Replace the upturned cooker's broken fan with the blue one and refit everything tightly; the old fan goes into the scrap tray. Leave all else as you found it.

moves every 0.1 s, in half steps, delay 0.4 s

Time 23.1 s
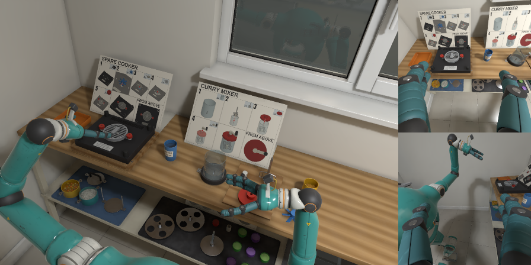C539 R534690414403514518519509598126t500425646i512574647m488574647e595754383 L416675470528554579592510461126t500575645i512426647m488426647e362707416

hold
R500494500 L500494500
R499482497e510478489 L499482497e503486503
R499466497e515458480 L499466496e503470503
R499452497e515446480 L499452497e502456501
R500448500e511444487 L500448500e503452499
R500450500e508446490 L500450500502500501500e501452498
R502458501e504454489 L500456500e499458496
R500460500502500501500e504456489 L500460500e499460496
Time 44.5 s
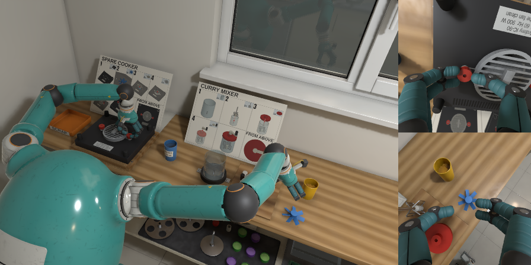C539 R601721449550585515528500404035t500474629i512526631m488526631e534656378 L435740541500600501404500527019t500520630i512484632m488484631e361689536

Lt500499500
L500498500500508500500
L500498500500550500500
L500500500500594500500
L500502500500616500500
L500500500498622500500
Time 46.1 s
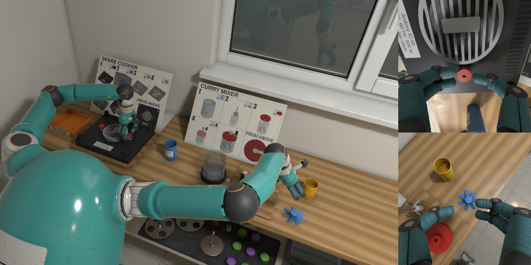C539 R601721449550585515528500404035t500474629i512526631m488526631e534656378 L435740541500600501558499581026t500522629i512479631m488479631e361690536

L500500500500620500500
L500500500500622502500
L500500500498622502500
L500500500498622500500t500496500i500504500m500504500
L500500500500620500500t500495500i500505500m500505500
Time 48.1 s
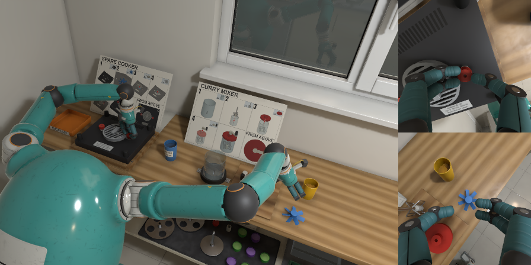C539 R601721449550585515528500404035t500474629i512526631m488526631e534656378 L435740541500600500569500427017t500519629i512485631m488485631e361690536

L502500498500380500500e500494500
L502500498500378500500
L502500500502378500500
L502500500502380500500
L502500500500378500500
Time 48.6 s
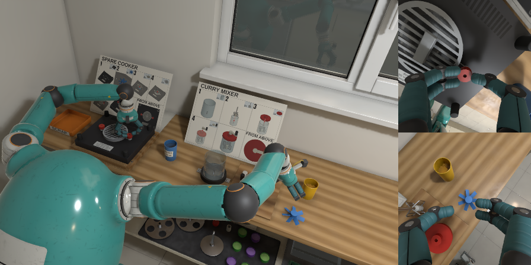C539 R601721449550585515528500404035t500474629i512526631m488526631e534656378 L435740541500600500598500519017t500519629i512485631m488485631e361690536

L502500500500378498500
L502500500502378500500
L502500500502380500500
L502500500500380500500e498494500
L500500502500378500500
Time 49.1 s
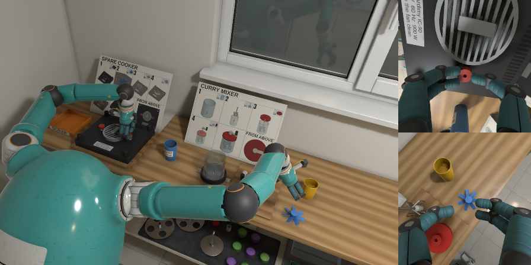C539 R601721449550585515528500404035t500474629i512526631m488526631e534656378 L435740540500600500514500599017t500519629i512485631m488485631e361690536

L500500502500386500500t500491495i500508495m500508496
L500500500500426500500t500497499i500503499m500503499
Lt500501500i500499500m500499500
L500500500500496500500t500502500i500498500m500498500
Lt500504500i500496500m500496500
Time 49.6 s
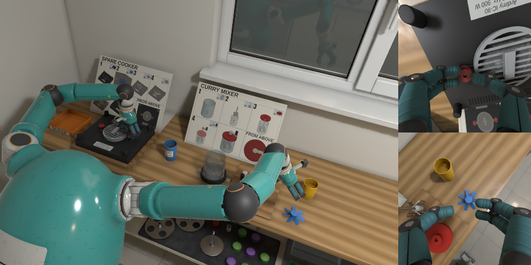C539 R601721449551585515528500404035t500474629i512526631m488526631e534656378 L435740540500600500418500557017t500519629i512485631m488485631e361689536

Lt500504500i500494500m500495500
L500500500t500502500
hold
Lt500499500i500499499
hold
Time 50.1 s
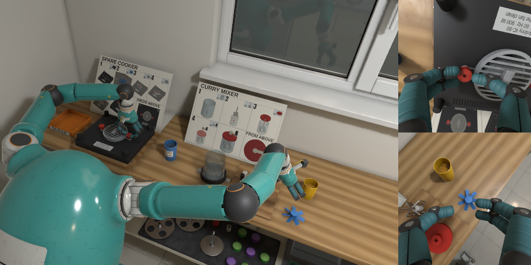C539 R601721449550585515528500404035t500474629i512526631m488526631e534656378 L435740540500600500404500527020t500520629i512484631m488484631e361689536

L500500500500508500500
L500500500500546500500
L500500500500590500500
L500500500500610500500
L500500500500614500500
L500500500500614500500
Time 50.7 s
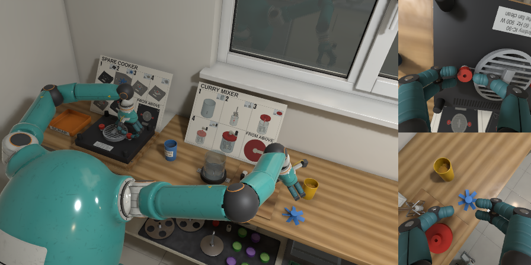C539 R601721449550585515528500404035t500474629i512526631m488526631e534656378 L435740540500600500404500529026t500522629i512479630m488479631e361689536

L500502500500614500500e500496500
L500502500500614502500
L500500500500614502500
L500498500498616500500
L500500500498616500500
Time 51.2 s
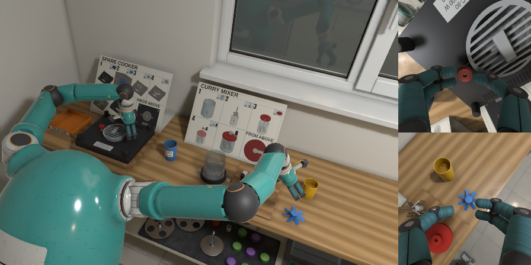C539 R601721449550585515528500404035t500474629i512526631m488526631e534656378 L435740540501600501468500595026t500522629i512479630m488479631e361690536

L500500500500616500500
L500500500500616500500
L500500500500614500500
L500500500500614500500
L500500500500616500500e498496500
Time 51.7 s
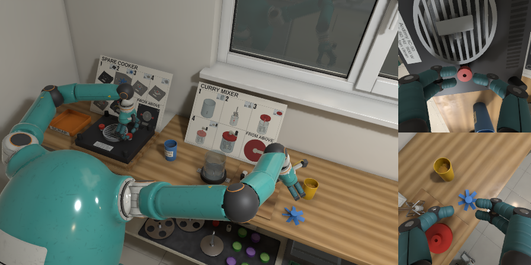C539 R601721449550585515528500404035t500474629i512526631m488526631e534656378 L435740540500600500559500581026t500522629i512479630m488479631e361690536

L500500500498616500500
L500500500498616500500
L500502500500614500500
L500500500500614500500
L500498500500616500500
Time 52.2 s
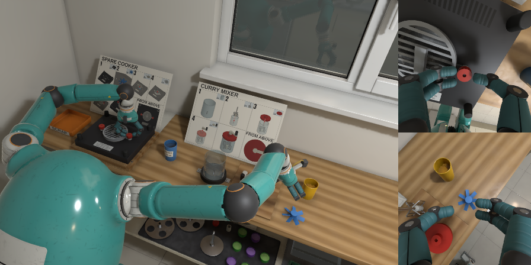C539 R601721449550585515528500404035t500474629i512526631m488526631e534656378 L435740540500600501597500478026t500522629i512479630m488479631e361690536

L500498500500616500500
L500500500500616500500t500496500i500504500m500504500
L500500500498614500500t500495500i500505500m500505500
L500500500498606500500m500505500
L500500500500568500500t500497500i500505500m500505500e500494500
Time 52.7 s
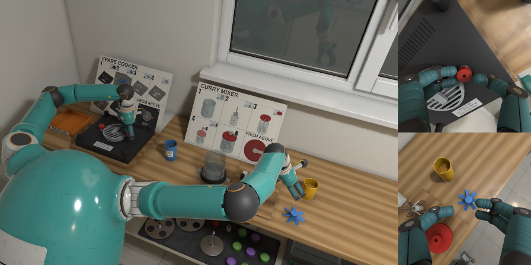C539 R601721449550585515528500404035t500474629i512526631m488526631e534656378 L435740540500600500528500404026t500522629i512479630m488479631e361691536

Lt500502500i500505500m500502500
L500502500500504500500t500501499i500501500m500501499
Lt500496497i500503498m500504497
L498502500500492500500t500491495i500507496m500508496
L498500500500452500500t500488494i500510495m500511495
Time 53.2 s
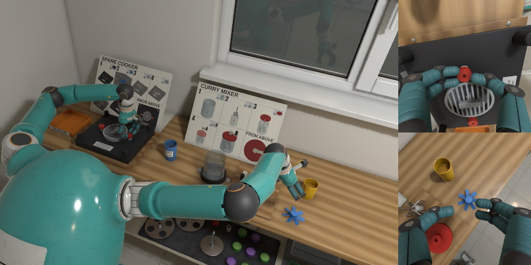C539 R601721449550585515528500404035t500474629i512526631m488526631e534656378 L435740540501600500443501418018t500519630i512484630m488483631e361691536

L500500500500410500500t500489494i500509495m500510495
L500500500500388500500t500488493i500510494m500511494
L498500500500384500500
L498500500500384500500
L498500500500384500500
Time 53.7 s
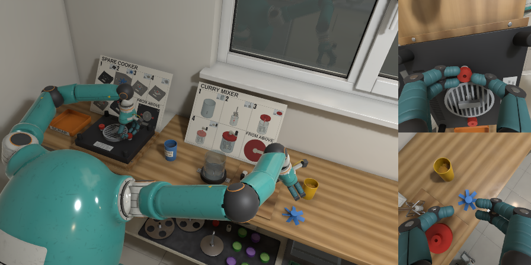C539 R601721449550585515528500404035t500474629i512526631m488526631e534656378 L435740540501600500450501413018t500519629i512485631m488484631e361690536

L498500500500386500500e500494500
L498500500500386500500
L498500498502384500500
L498500498502386500500
L498500498500384500500
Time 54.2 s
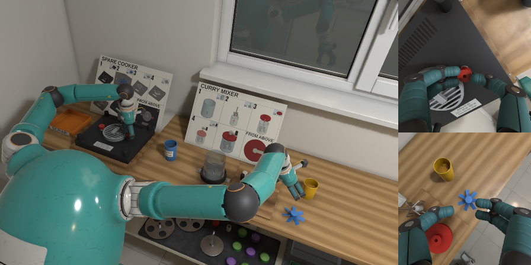C539 R601721449550585515528500404035t500474629i512526631m488526631e534656378 L435740541501600500541500409018t500519629i512485631m488484631e361691536

L500500498500386500500
L500500498500386500500
L500500498500386500500e500492500
L500500498500384500500
L500500498500384500500
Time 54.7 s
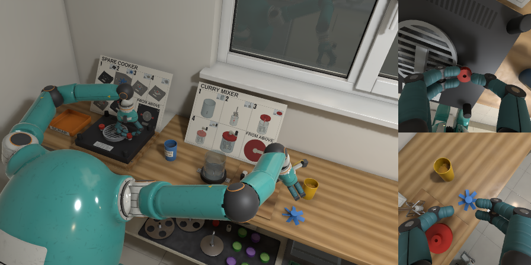C539 R601721449550585515528500404035t500474629i512526631m488526631e534656378 L435740541501600501600499502018t500519629i512485631m488484631e360690536

L500500498500386500500
L500500498500386500500
L500500500500384500500
L502500500500384500500
L502500500500384502500
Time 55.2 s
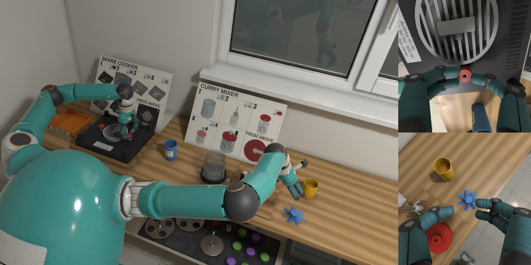C539 R601721449550585515528500404035t500474629i512526631m488526631e534656378 L435740541501600500547499588018t500519629i512485631m488484631e360689535

L502500500500386500500
L500500500500386500500e500492500
L500500500500392500500t500491495i500507496m500508496
L500500502500432500500t500497499i500503499m500503499
L500500502500474500500t500501500i500499500m500499500
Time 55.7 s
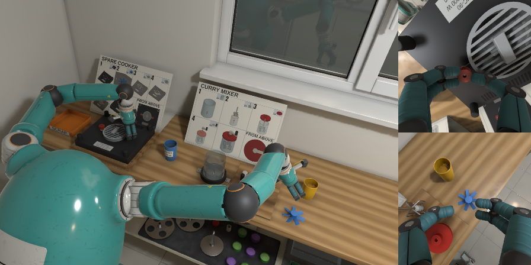C539 R601721449550585515528500404035t500474629i512526631m488526631e534656378 L435740540500600500446500584018t500519629i512485631m488484631e361689535

Lt500502500i500498500m500498500
Lt500504500i500496500m500496500
Li500496500m500496500
Lt500502500i500496500
hold
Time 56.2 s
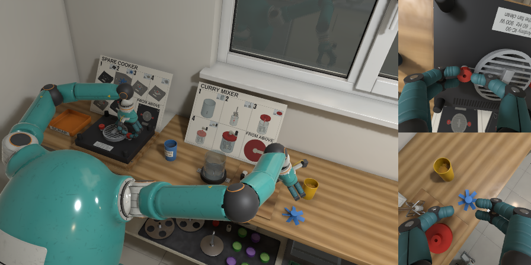C539 R601721449550585515528500404035t500474629i512526631m488526631e534656378 L435740540501600500404500527018t500519629i512485631m488484631e360688535

L500500498500510500500
L500500500500550500500
L500500500500594500500
L500500500500616500500
L500500498500622500500
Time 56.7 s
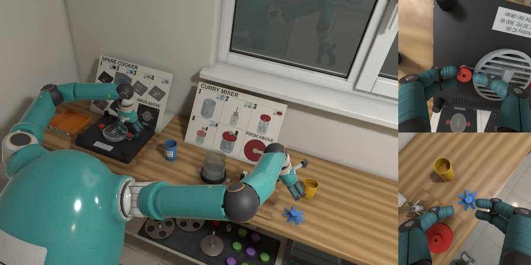C539 R601721449550585515528500404035t500474629i512526631m488526631e534656378 L435740541500600500404500527026t500523629i512480631m488479631e360688536

L500500500500622500500
L500502500500622500500
L500502500500622500500
L500500500500622500500e500496500
L500500500500620500500
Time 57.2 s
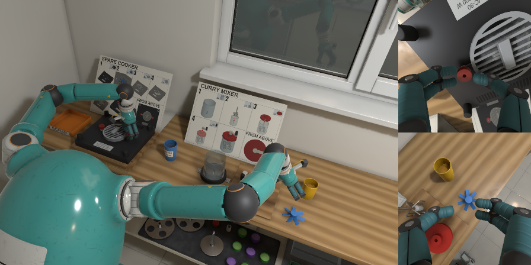C539 R601721449550585515528500404035t500474629i512526631m488526631e534656378 L435740540501600500452500588027t500523629i512479631m488479631e360689536

L500500500500622502500
L500500500500622502500
L500500500500622500500
L500500500498620500500
L500500500498622500500
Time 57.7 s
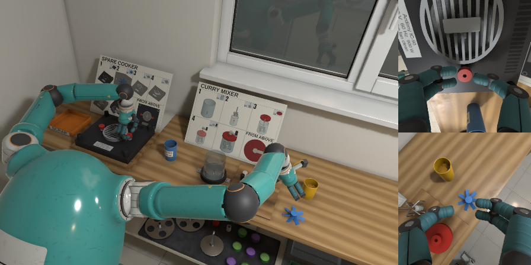C539 R601721449550585515528500404035t500474629i512526631m488526631e534656378 L435740540501600501558499581027t500523629i512479631m488479631e360689536

L502500500500622500500
L500500500500622500500
L500500500500622500500e498494500
L500500500500620500500t500495501i500505500m500504500
L500498500500620500500t500494501m500505500
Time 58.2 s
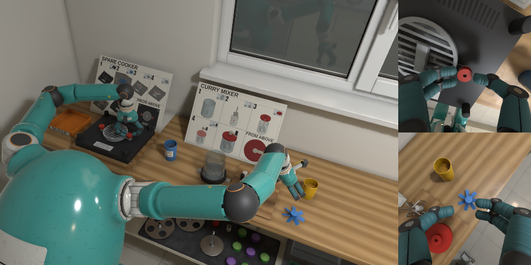C539 R601721449550585515528500404035t500474629i512526631m488526631e534656378 L435740540500600500600500494027t500523629i512479631m488479631e361690536

L500500500498612500500t500495500i500505500m500505500
L500500500498572500500t500501500i500505500m500505500
Li500505500m500501500
L500502500500504500500t500499499i500502499m500502499
Lt500493496i500505496m500505496
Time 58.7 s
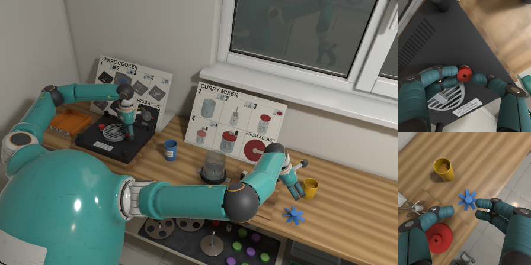C539 R601721449550585515528500404035t500474629i512526631m488526631e534656378 L435740540500600501527501404020t500519630i512482631m488482631e361690536

L500500500500492500500t500489494i500509494m500509495
L500500500500450500500
L500500500502406500500t500489495i500510495m500510496
L500500500502384500500m500510495
L500500500500380500500t500488493i500512494m500511494
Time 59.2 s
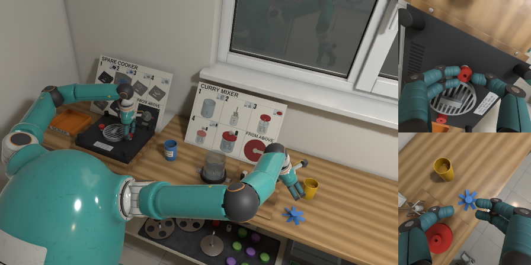C539 R601721449550585515528500404035t500474629i512526631m488526631e534656378 L435740541500600500496500400017t500519629i512485631m488484631e361690536

L500500500500378500500m500512494e500492500
L500500500500378500500
L500500500502378500500
L500500500502378500500
L500502500500378500500
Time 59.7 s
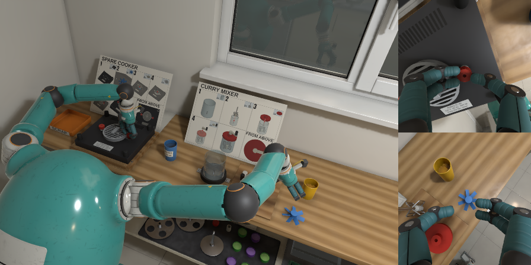C539 R601721449550585515528500404035t500474629i512526631m488526631e534656378 L435740540500600500568500427017t500518629i512484631m488484631e361691536

L500502500500378500500
L500502500500378500500
L500502500502378500500
L500502500500378500500
L500502500500380500500e500494500
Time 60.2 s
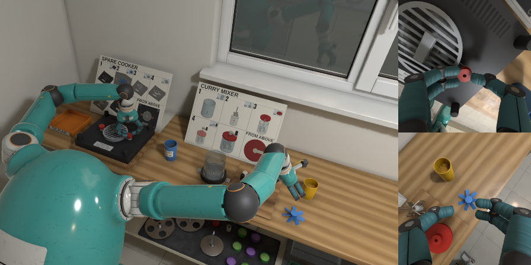C539 R601721449550585515528500404035t500474629i512526631m488526631e534656378 L435740541500600500595499530017t500518629i512485631m488484631e361690536

L500502500500380500500
L500502500500378500500
L500502500500378500500
L500502500500378500500
L500502500500378500500
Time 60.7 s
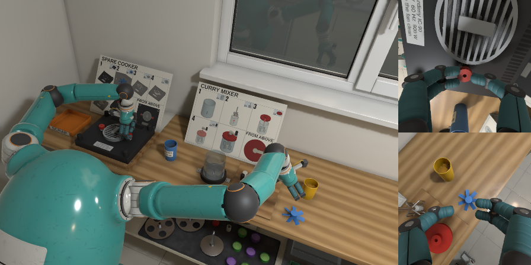C539 R601721449550585515528500404035t500474629i512526631m488526631e534656378 L435740540501600500515500599017t500519629i512485631m488484631e361689536

L500500500500386500500
L500498500500428500500
L500494500
L500494500500496500500
hold
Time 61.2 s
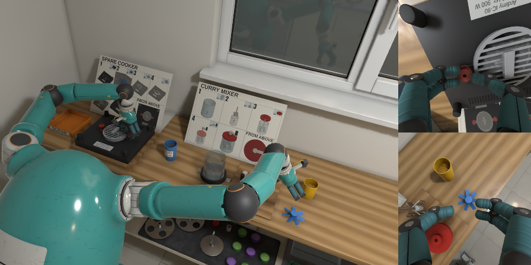C539 R601721449550585515528500404035t500474629i512526631m488526631e534656378 L435740540501600500417500556017t500519629i512485631m488485631e360689536

hold
L500486500
L500474500
L497472497500508500500
L494478492500518500500
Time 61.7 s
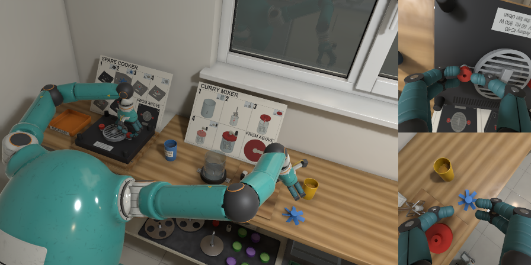C539 R601721449550585515528500404035t500474629i512526631m488526631e534656378 L435739540501600500404500527017t500519629i512485631m488485631e360689536

L489484485500542502500
L487490483500568502500e488490499
L486494480500588500500
L484496480498598500500
L484498478498604502500
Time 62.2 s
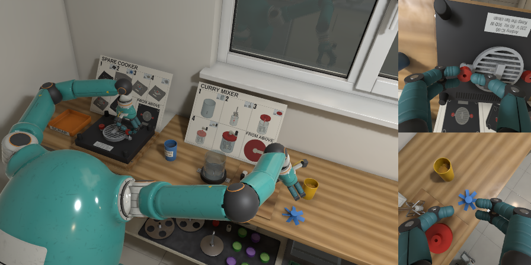C539 R601721449550585515528500404035t500474629i512526631m488526631e534656378 L434733539501600500407500537017t500519629i512485631m488485631e360686535

L484500478498606502500
L484500480498604500500
L484502480498604500500
L484504480500606500500
L484504480500606500500e486504499
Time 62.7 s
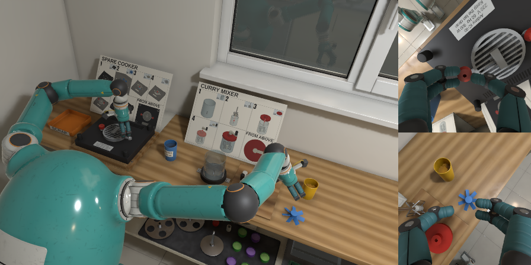C539 R601721449550585515528500404035t500474629i512526631m488526631e534656378 L430732534500600500467500594017t500519629i512485631m488485631e357686535

L486508480498604502500e488504499
L488512481498604502500e488504499
L487516483498604500500e492510498
L489518487498600500500
L492522492498582500500
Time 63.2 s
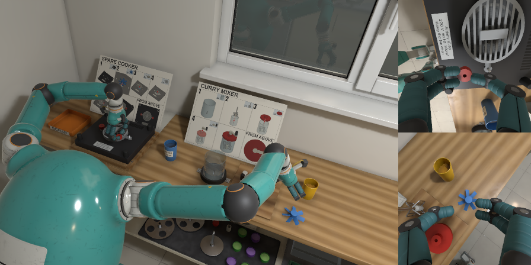C539 R601721449550585515528500404035t500474629i512526631m488526631e534656378 L426733528500600501559500580017t500519629i512485631m488485631e353687535

L495524495500562500500
L498526498500536500500
L500524498500514500500
L500516498
hold
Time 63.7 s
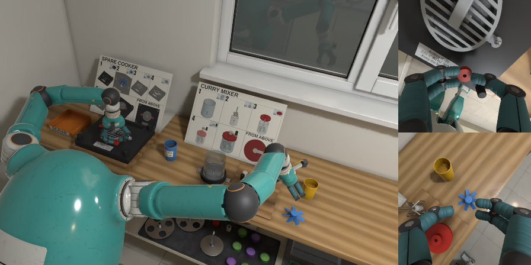C539 R601721449550585515528500404035t500474629i512526631m488526631e534655378 L423738525500600500600500508017t500519629i512485631m488485631e350690535

L500500500
hold
Lt500491495i500509495m500509495
Lt500497499i500503499m500503499
L500498500t500501500i500499500m500499500
Lt500502500i500498500m500498500
L500496500t500504500i500496500m500496500
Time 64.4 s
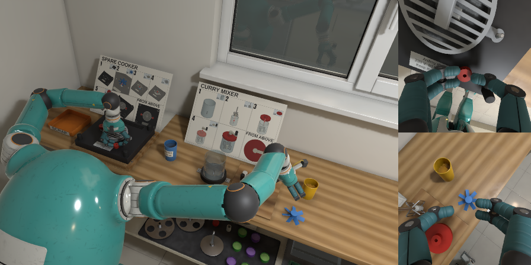C539 R601721449550585515528500404035t500474629i512526631m488526631e534655378 L423742525499600500600501497017t500519629i512485631m488485631e350693535

Li500494500m500495500
hold
hold
Li500499499
L500498500500502500500m500499500
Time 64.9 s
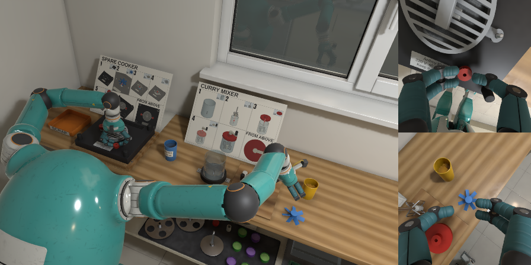C539 R601721449550585515528500404035t500474629i512526631m488526631e534655378 L423741525500600500600500497022t500521630i512482631m488482631e350693535

L500482502
L497466505500506500500
L488464518500522500500
L479470530498544500500
L473478539498570500500
